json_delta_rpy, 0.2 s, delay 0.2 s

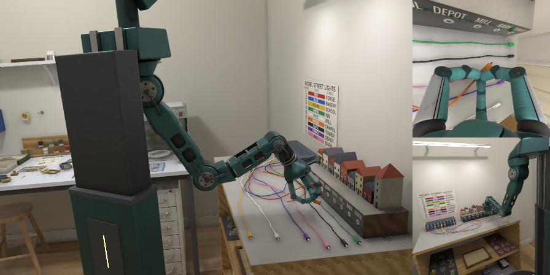R 333 -462 66, -24 -56 -79, -96 0 29, 1, tips 0 -9 137, 6 3 135, -9 5 137. Base. Camera -766 -664 572, 85 47 -24, 47 -88 -7

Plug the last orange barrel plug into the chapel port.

{"arm": {"position": {"x": 28.7, "y": 12.4, "z": -0.2}, "rotation": {"roll": -0.6, "pitch": 0.3, "yaw": 11.7}, "grip": 0.00}}
